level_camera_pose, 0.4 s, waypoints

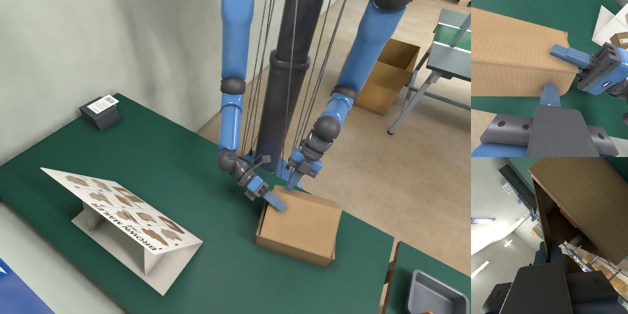R 180 711 381, 77 28 -57, 9 84 54, 10. L 216 700 450, -36 85 -38, -90 -21 39, 0. Base. Camera 841, 4 78 63, 100 -5 0
R545678345577528443509584554010 L554675362464585462410479539000 B500500500

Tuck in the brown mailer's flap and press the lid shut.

R545677345578528443510583555008 L553679357462585463411477539000
